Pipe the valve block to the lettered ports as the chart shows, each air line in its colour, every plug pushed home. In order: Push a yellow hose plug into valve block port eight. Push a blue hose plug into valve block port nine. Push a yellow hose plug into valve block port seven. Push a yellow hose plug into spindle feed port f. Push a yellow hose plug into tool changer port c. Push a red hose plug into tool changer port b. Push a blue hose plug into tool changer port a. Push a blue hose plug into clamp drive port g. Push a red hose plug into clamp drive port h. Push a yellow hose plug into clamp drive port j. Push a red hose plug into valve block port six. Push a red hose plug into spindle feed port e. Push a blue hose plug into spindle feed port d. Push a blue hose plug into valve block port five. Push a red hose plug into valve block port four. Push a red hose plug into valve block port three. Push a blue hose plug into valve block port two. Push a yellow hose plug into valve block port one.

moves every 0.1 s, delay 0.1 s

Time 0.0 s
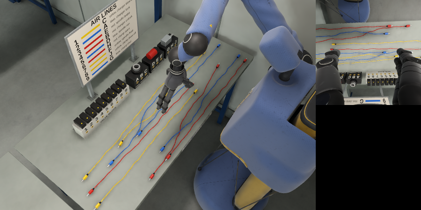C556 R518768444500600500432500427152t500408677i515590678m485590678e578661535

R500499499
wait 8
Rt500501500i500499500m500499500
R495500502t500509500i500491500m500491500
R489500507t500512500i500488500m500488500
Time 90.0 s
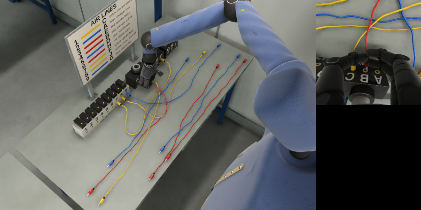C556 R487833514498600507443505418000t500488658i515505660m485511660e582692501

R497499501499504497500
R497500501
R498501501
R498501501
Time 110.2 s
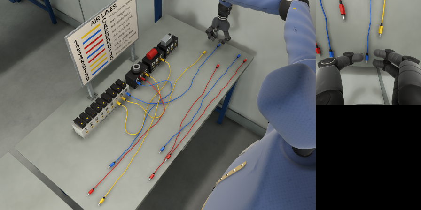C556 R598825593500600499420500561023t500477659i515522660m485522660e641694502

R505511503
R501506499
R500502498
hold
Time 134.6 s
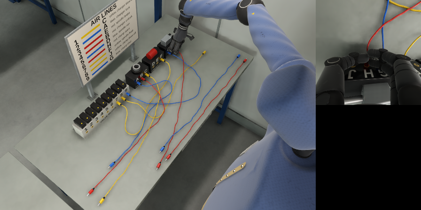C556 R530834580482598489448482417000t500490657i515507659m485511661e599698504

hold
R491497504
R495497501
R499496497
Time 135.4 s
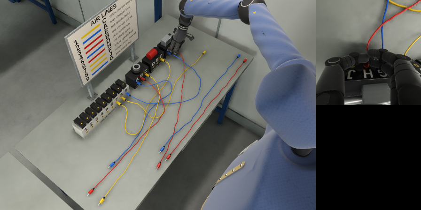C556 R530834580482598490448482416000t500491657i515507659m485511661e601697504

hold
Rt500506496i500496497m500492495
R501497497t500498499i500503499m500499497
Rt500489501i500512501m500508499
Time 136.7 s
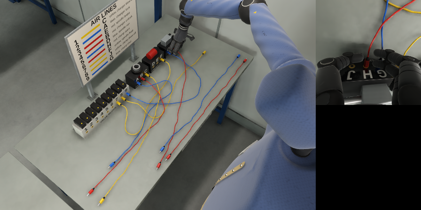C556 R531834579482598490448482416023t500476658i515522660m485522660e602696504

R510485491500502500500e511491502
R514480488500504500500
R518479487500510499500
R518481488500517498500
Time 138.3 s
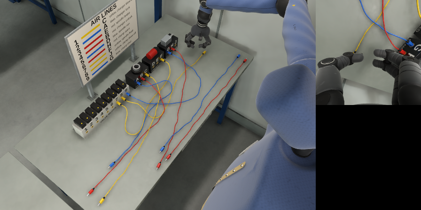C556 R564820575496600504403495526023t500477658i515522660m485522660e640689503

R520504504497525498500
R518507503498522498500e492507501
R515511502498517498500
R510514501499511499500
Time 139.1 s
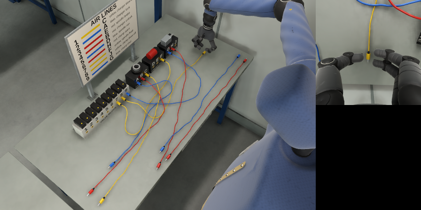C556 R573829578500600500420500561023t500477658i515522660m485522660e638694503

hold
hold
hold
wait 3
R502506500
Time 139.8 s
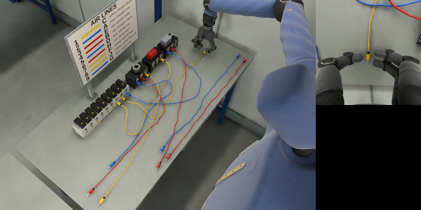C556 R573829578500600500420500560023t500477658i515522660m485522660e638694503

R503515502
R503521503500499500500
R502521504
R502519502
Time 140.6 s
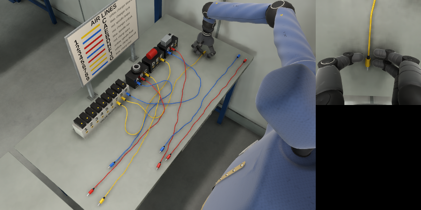C556 R574843580500600500420500560023t500477658i515522660m485522660e632702503

R500499498
hold
hold
Rt500504500i500496500m500496500
Rt500505500i500495500m500495500
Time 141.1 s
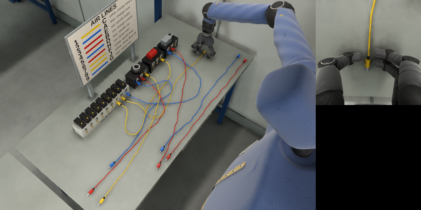C556 R574843580500600500420500560023t500477658i515522660m485522660e632702503

Ri500495500m500495500
Rt500503500i500495500m500495500
Rt500503500i500495500m500495500
Rt500503500i500495500m500495500
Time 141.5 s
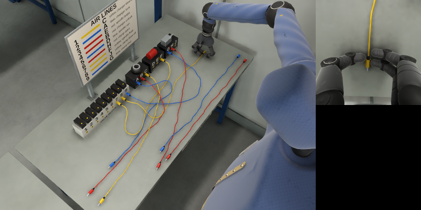C556 R574843580500600500420500560010t500483659i515515660m485515660e632702503

Rt500503500i500495500m500495500
Rt500504500i500495500m500495500
Rt500499500i500495500m500501500
Rt500501499i500500499m500499499
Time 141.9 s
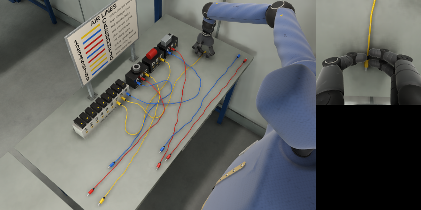C556 R574843580500600500420500560003t500485659i515509661m485512661e632702503

Rt500504498i500498498m500496498
R500495498
R500490497
R499484497500499500500m500497499e496494501
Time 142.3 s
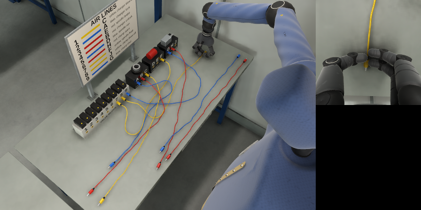C556 R574841580500600500420500560000t500487658i515508659m485510660e633701503

R498480496500498500500i500498500m500497499
R498478496501494500500t500503499m500496499
R498478495501488500500t500504498i500498499m500496498
R497478496502484501500i500497499m500495498
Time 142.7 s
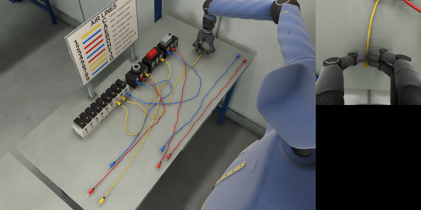C556 R573833578499600501414499551000t500487658i515507659m485510660e637696503

R496479496502481502500t500504498
R494479495502477502500
R491479494502475502500t500505498
R488481494502474502500e500491500
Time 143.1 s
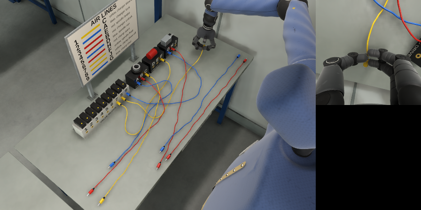C556 R571826577496600503403495525000t500487658i515507659m485510661e641692502

R484483495502473503500e496491501
R481488495502473503500i500497498m500494497e492493501
R480492495501474503500
R478496496501474504500
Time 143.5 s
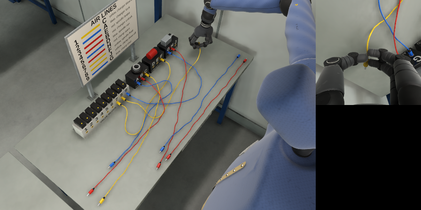C556 R562820576490599503403491479000t500488658i515507659m485510661e641686503

R479500498501474504500
R480503501501474504500i500497499
R480505503500474503500
R480508504500473503500
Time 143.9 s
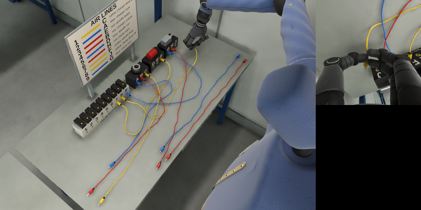C556 R553822576484599498419486443000t500488658i515506659m485510661e633687504

R481510506500474504500
R483512508500478503500
R485513508500483502500e454513501
R485513508500490501500
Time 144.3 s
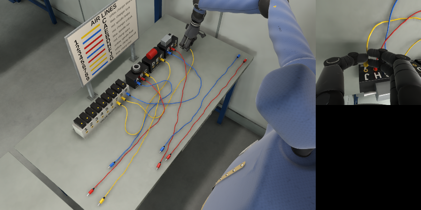C556 R545828580481598490443481420000t500488659i515506660m485510661e617691505

R488511508
R492508505
R496504502
hold
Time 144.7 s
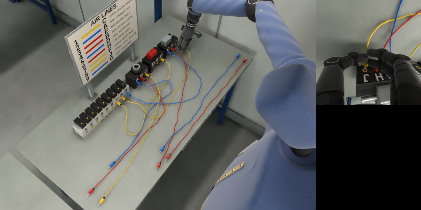C556 R541832583482598490446481418000t500488659i515506660m485510661e608694505

R499498498
hold
hold
hold
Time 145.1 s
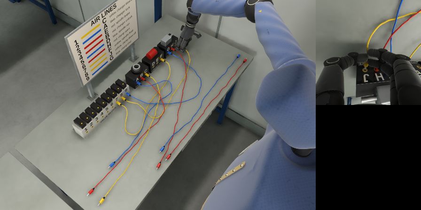C556 R540833583482598490446481418000t500488659i515506660m485510661e607695505

hold
R501498498
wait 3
R499498499501498501500
R498499500501497502500
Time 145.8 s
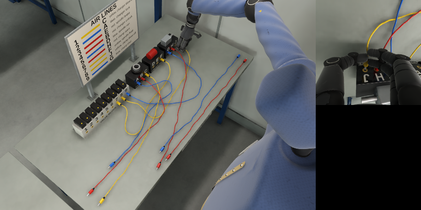C556 R540833584481598490447482417000t500488659i515506660m485510661e608695505

R498500500501498502500
R497501501501499501500
R497501501
R497501500
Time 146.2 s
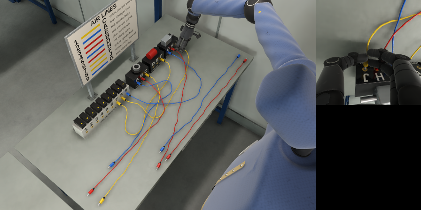C556 R539834585480597491449481416000t500488659i515506660m485510661e606696504

R497499501
R497498501
hold
hold
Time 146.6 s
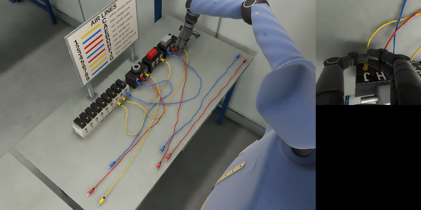C556 R538834586480597491449481416000t500488659i515506659m485510661e604697504

Rt500505497
hold
R499497499t500506496i500496498m500493496
R496497501t500509495i500494497m500491495
R492496503t500509494i500493496
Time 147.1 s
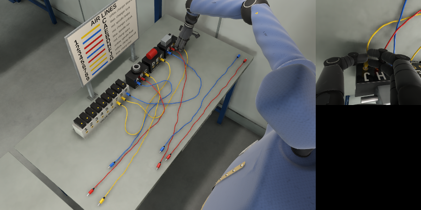C556 R538834586480597491449481416000t500488659i515506659m485510661e604697504

R490497505m500490494
R490497506t500509495
R488497506
R488497506
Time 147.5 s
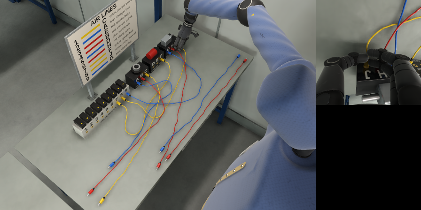C556 R536834588480597491449481416000t500489658i515506659m485510661e597700503

Rm500489494
R491496503
R496496500
R500496496
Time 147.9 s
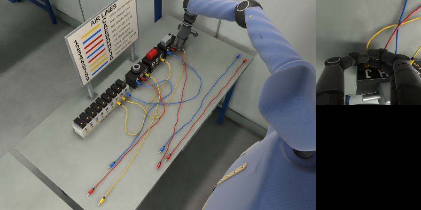C556 R536834588480598491448482416000t500490658i515506659m485511662e598700503

R502496495
R502496495
hold
hold
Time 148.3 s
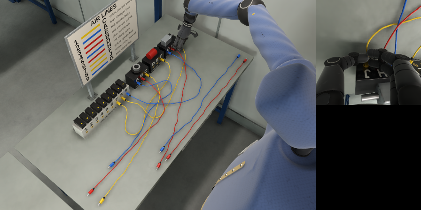C556 R536834587480597491449482416000t500489658i515506659m485510661e601698504

hold
hold
hold
Rt500504496i500499498m500495495
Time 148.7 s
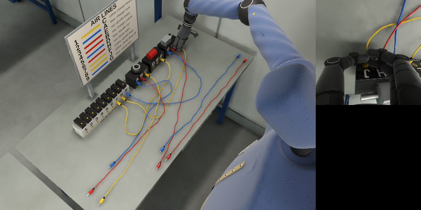C556 R536834587480597491449481416000t500489658i515505659m485509661e601698504

R503498497t500494500i500509500m500505498
Rt500487502i500516501m500512499
Rt500488501i500516502m500513500
Ri500509501m500509500
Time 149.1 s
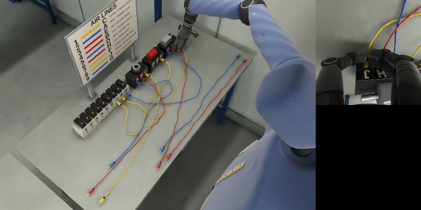C556 R536834587480597491449481416018t500479659i515519660m485519660e602698504

Rt500498499m500503500
hold
hold
R501497497
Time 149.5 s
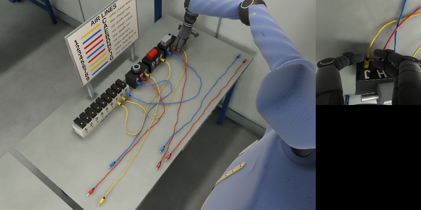C556 R536834587480597491449481416023t500477658i515522660m485522660e601698504

hold
R504493495
R508488492
R513481488
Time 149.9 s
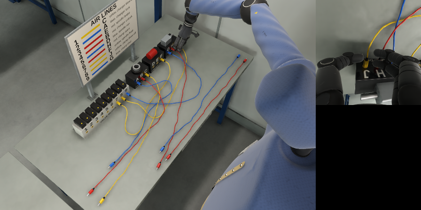C556 R538832585480598491449482416023t500477658i515522660m485522660e606696505

R516476481500499500500
R515475469500497500500
R511477457500495499500e536481500
R503482446499492499500e529484498
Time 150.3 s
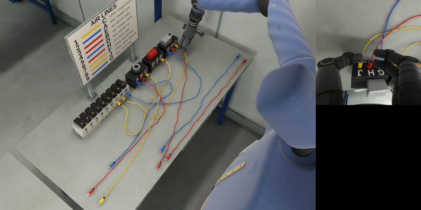C556 R544823573480598492452483414023t500477658i515522660m485522660e625686505

R496487438499489498500e522487498
R491492436500485498500e512491500
R489496435500482498500e505494500
R485496435500481498500e496494500
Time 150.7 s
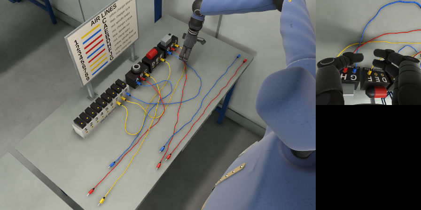C556 R541819546485598489471485406023t500477658i515522660m485522660e635680504

R486500435501481497500e492497502
R485498436501481498500e490496502
R485499436501481498500e485496502
R485499435501481498500
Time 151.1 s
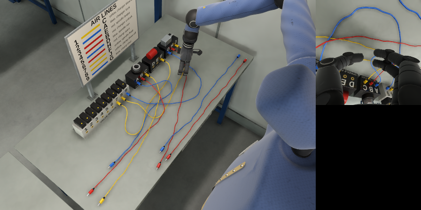C556 R535819522490599489494488401023t500477658i515522660m485522660e634678504

R485499435501482498500
R485498435501481499500e478499502
R485498435501481499500e473497502
R486499435502481499500e475508502
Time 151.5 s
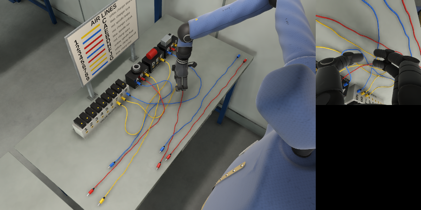C556 R528819492496599490526491404023t500477658i515522660m485522660e623676505

R485499435502481499500e474515502
R486498436502482499500e469509502
R486499436502482500500e461505499
R485499435502481500500e455504498
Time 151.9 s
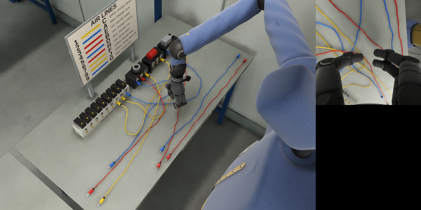C556 R522819464499600493551495414023t500477658i515522660m485522660e608679505

R485499434502481500500e449503496
R486498435502482500500e447502493
R487498436502482500500
R487499436502482500500
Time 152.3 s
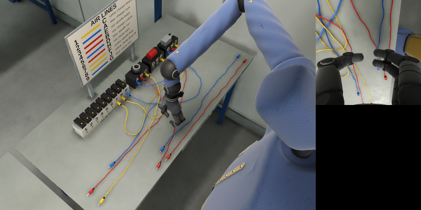C556 R515819437501600497574498432023t500477658i515522660m485522660e583681502

R487500436501482500500e441508483
R486502435501485501500e439509479
R486504438501488501500e441512476
R489507445501492500500e448517475
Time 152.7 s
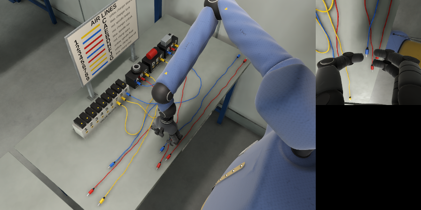C556 R509820409500600500587500451023t500477658i515522660m485522660e555685492

R491510454500495500500e459518477
R494513469e475515485
R497515482500499501500e488516492
R499513491
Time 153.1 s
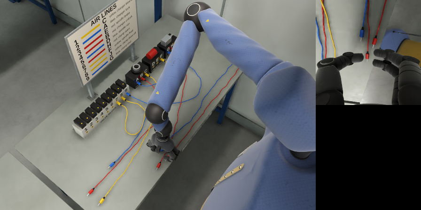C556 R506825396500600500589500455023t500477658i515522660m485522660e541690485

R500508496
R500504498
hold
hold
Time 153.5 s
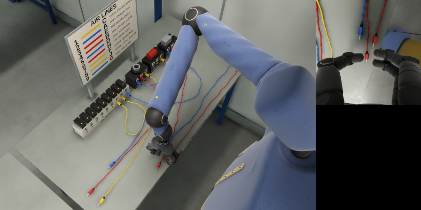C556 R505829395500600500590500456023t500477658i515522660m485522660e539694483

R500498499
hold
hold
R500500499
hold
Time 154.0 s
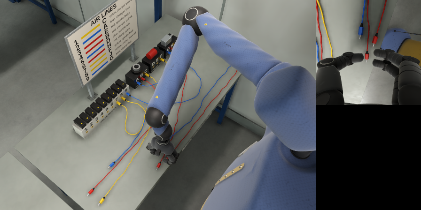C556 R505829395500600500590500456023t500477658i515522660m485522660e540694483

hold
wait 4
R499507497
R497515496
R496521495500499499500
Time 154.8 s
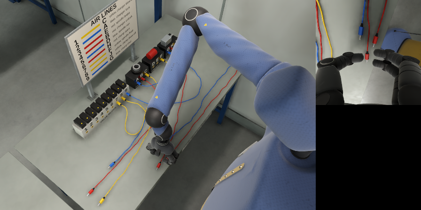C556 R505830394500600500590500456023t500477658i515522660m485522660e539695483

R496522495
R498520496
R500515498e502511499
R501510498e503507501
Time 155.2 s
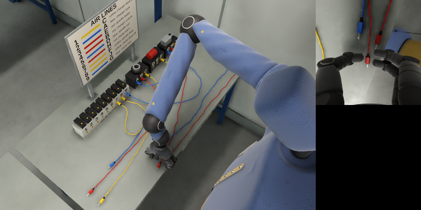C556 R504840393501600500590499456023t500477658i515522660m485522660e538704481

R500505499e503504501
R500502499e503502502
Re503501502
Ri500502502
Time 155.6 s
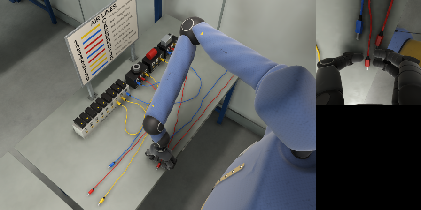C556 R504843393501600500590499456022t500477658i515520658m485522660e537704480

Ri500503503
Rt500505500i500498502m500496500
Ri500497502m500495500
Rt500504500m500495500
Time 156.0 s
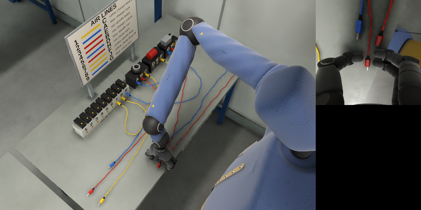C556 R504843393501600500590499456021t500478658i515520658m485521660e537704480

Rt500503501i500497502m500495500
Rt500503501i500497502m500495500
Rt500503500i500497502m500495500
Rt500504500i500497502m500495500
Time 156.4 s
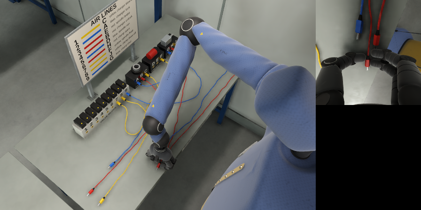C556 R504843393501600500590499456008t500483659i515514658m485514660e537704480

Rt500504500i500497502m500495500
Rt500504500i500497502m500499500
Rt500499500i500495500
Ri500495500
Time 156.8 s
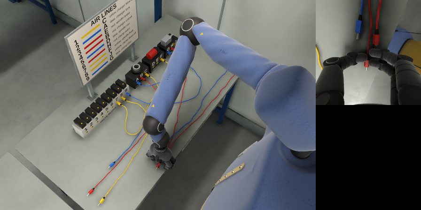C556 R504843393501600500590500456002t500486659i515510660m485512660e538705480

Ri500495500
Rt500501499i500500499
Rt500504498i500499498m500498499
R500499499i500499498m500497498
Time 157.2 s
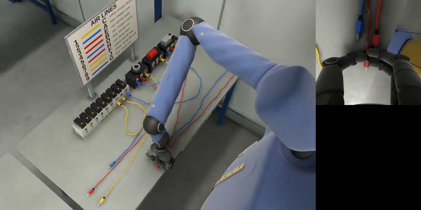C556 R504843393500600500590500456001t500485659i515506660m485512660e538705480

R500495499m500497499
R501491500t500503499
R501486501
R501482502500501500500t500503498i500498499
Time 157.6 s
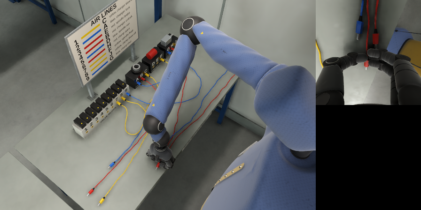C556 R504841394501600500590500456000t500487658i515506659m485511660e538702481

R500476504500503500500t500504498i500497499m500496498
R498471508500506500500
R492471516500512501500t500505498e516475514
R486474523499517501500m500496498
